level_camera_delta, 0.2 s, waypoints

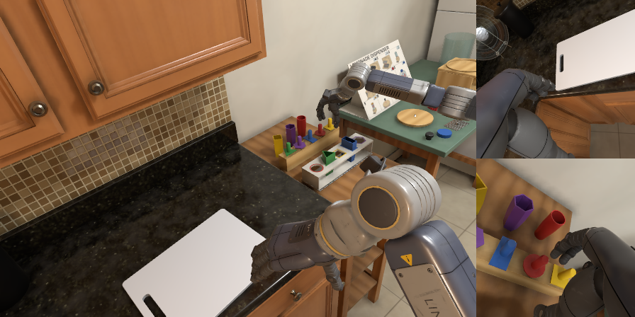R 256 657 1071, 0 100 -1, -46 1 89, 64, tips 15 7 124, 24 86 125, 6 86 125, -10 41 65, -22 39 59. L 30 458 299, 0 100 0, 91 0 -41, 96, tips 15 12 123, 21 -106 124, 4 -106 125, -13 -107 122, -28 -104 102. Base. Camera 795, -9 59 80, 99 15 0

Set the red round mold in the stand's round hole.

R481500532502507499499t500500500i500500500m500500500r500499501l500500500 L500500499500500500500 B500500500
